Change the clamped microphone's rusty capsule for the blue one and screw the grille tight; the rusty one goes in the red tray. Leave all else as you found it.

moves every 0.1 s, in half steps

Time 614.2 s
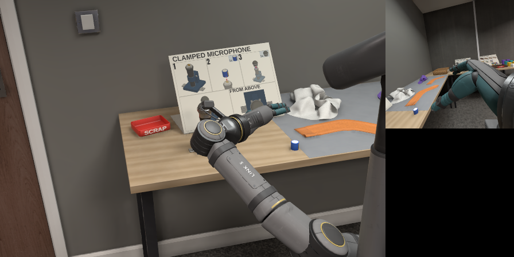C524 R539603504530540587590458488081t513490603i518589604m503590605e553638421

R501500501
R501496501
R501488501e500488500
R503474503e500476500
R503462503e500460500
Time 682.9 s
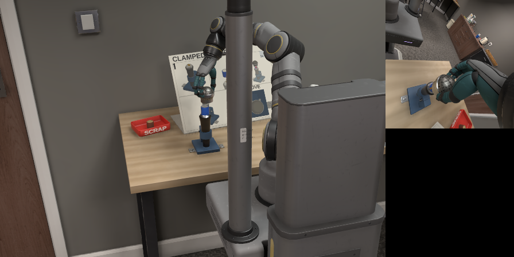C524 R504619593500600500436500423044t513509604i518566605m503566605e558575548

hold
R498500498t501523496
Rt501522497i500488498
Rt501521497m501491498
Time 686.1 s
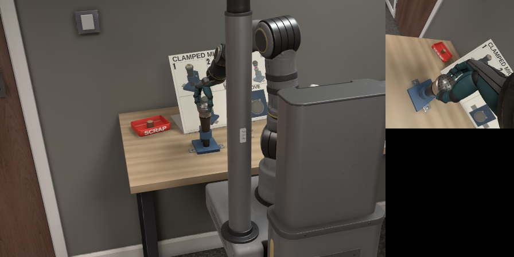C524 R502630592500600500449500586045t513510605i518567606m503567606e544554503

R502498500500624498500e326558417
R502500500500626498500
R502500500500628498500
R502500500500628498500
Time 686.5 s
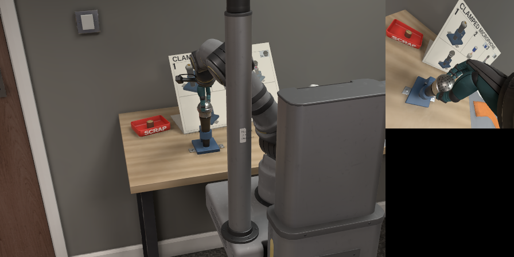C524 R502630592500600500522500598045t514510605i518567606m503567606e513567490

R502500500500626500500
R502500500500626500500
R502500500500626500500
R502500500500628500500t500521496m501489496
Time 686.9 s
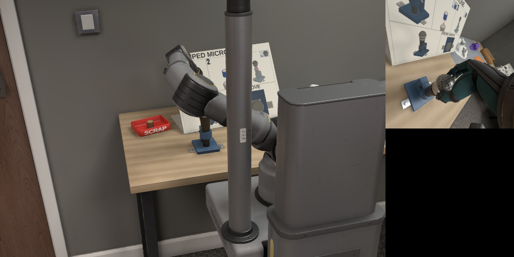C524 R502630592500600501584500555045t514510605i518567606m503567606e495586498

R502500498498626500500
R500500498498626500500e505532623
R500500498498622500500t500523495i499484497m501488497e529508621
R500498500498588500500t500524495i498483497m501487497
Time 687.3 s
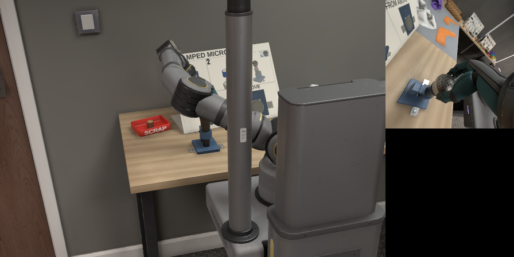C524 R503630592500600501598500481044t513510605i518567606m504567605e494593519

R500498500498546500500
R500498498
R500498498
hold
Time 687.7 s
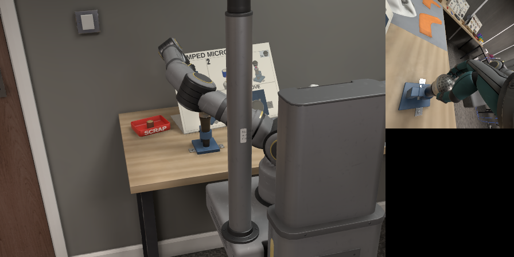C524 R503630592501600500592499461044t513510605i518567606m504567605e497593525

R502498500500500500500
hold
hold
Rt501524496i499485497m500488497
R502498500500500500500
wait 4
R500498500500498502500t500513499i500493499m501494499
R498498498t500501500i500500501m500499500
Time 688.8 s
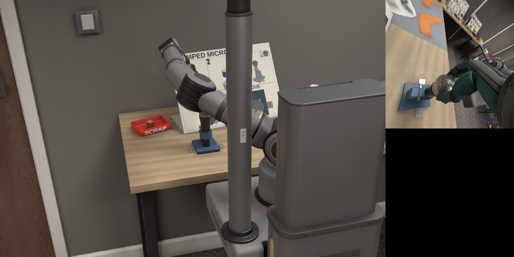C524 R503630592501600500592499461045t513509605i518566605m503566605e497593525

R498498498500492502500t500499500i500501500m500501500
R498498500500480500500t500498500i500501500m500501500
R500500500500444500500t499498500i500501500m500501500
R502500500500406500500t499497500i499501500m500502500
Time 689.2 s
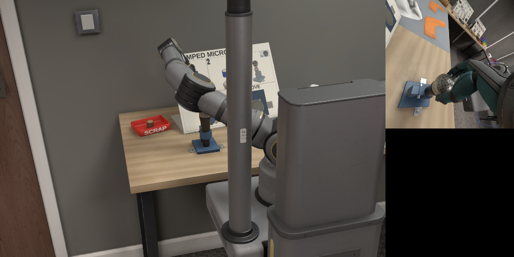C524 R502630592500600500596500473050t513507605i518570606m503569606e496592521

R502498500500378500500t500494499i499507499m500508499
R502498500500368500500t500496500i500508499m500509499
R502498500500366500500m500506500
R502500500502366500500i500501500m500501500e568414405
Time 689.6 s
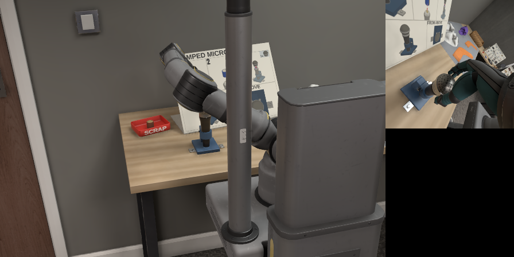C524 R502630592499600499589501547063t513502605i518577605m503577605e498582501

R504500499502366498500i500499500
R504500501502366500500
R502500502502366500500
R502500502502368500500
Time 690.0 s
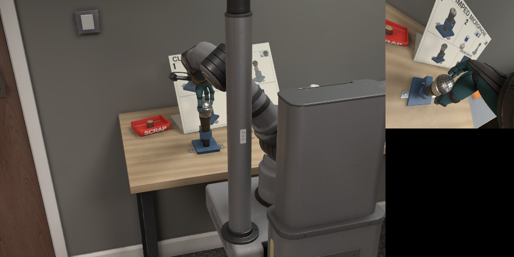C524 R502629592500600500527500596062t513502605i517577605m503577605e517565492

R500502500502376500500
R502506500500384500500
R502510502498390500500
R502508502498392498500
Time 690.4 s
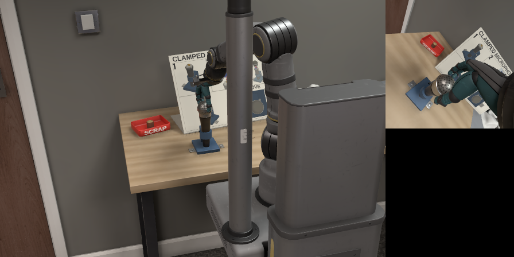C524 R502630592500600500456500590062t513502605i518576605m503577605e544555502

R503502504500392500500
R500498502502384502500
R500498502500376502500
R500498502500368502500
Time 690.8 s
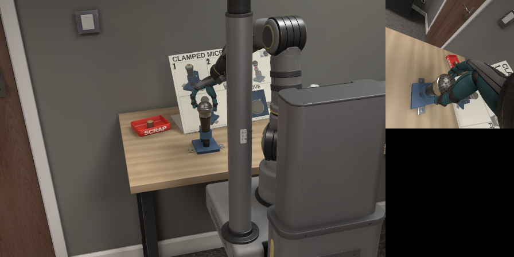C524 R502630592501600500409501542062t513502605i518576605m503577605e552556515

R502498502500366502500
R502498502500366502500
R502498502500366500500
R502498502500368500500
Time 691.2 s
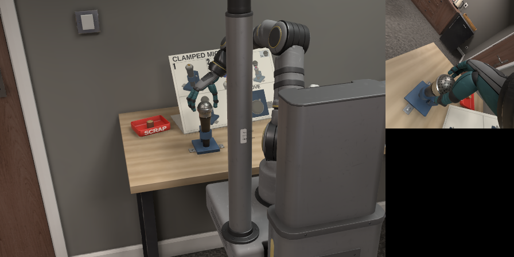C524 R502630592500600500407500462062t513502605i518576605m503577605e558565536

R502498502500368500500
R502498502500368500500
R502498502500374498500
R502498502500412498500
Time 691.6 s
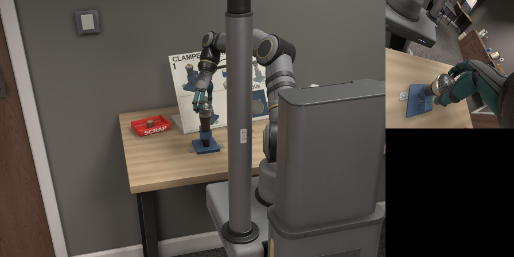C524 R502630592499600500462500407062t513502605i518576605m503577605e551578552

hold
hold
hold
R500498500
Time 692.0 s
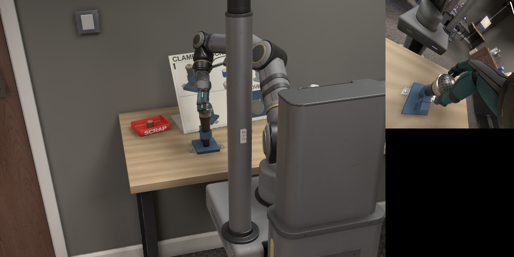C524 R503630592500600500481500402062t513502605i518576605m503577605e548581554

Rt500502500i500496500m500497500
Rt500507500i500491500m500492500
Rt500511500i500489500m500488500
Rt500510500i500494500m500495500
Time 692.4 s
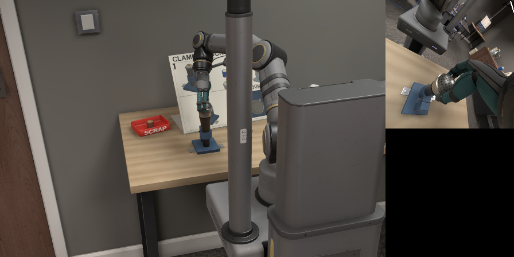C524 R502630592500600500481500402047t513509605i518569605m503568605e548581554

Rt500499500i501500500m500495500
R502498500500510500500t500510499i500492499
R502498500500526500500t501523496i499483498m501492498
R502500500500562500500t503534491i499477495m501489497
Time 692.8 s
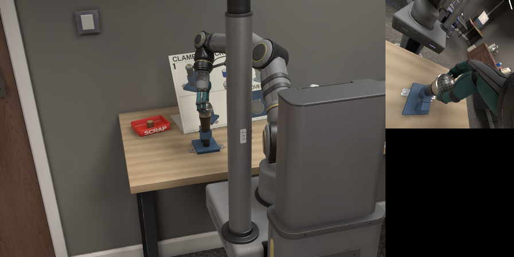C524 R502630592500600500472500404045t512510605i518567605m503567605e549580553

R502500500500598500500
R502498500500622500500t504534490i499476494m500487497
R502498500500632500500t504533491i499477495m500488497
R502498500500634500500t504530493i499479496m500489498
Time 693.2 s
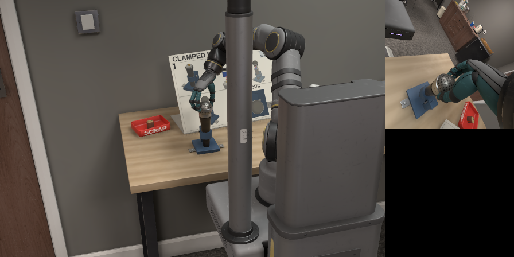C524 R502630592501600500416500446044t512510605i518567605m503566605e557570543

R502498500500634500500t504526494i499482497m501491498
R502498500500634500500t503522496i499485498m501493499
R502500500500632500500t503518497i499488498m501494499
R502500500500632500500t503515498i500489499m500495499
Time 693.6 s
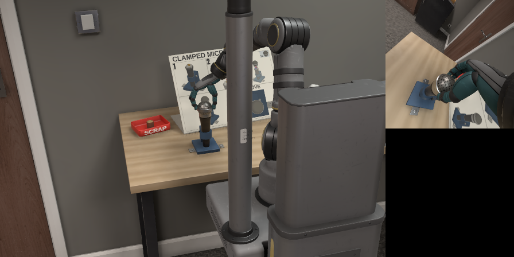C524 R502630592501600499403501523045t512510605i518567605m503567605e555558523

R502500500502632500500t503514498i500490499
R502500500502622500500t503516498i500489499m500494499
R502498498502608500500t503521496i499485497m500492498
R502498498500598500500t503525495i499482497m501491498e464496447
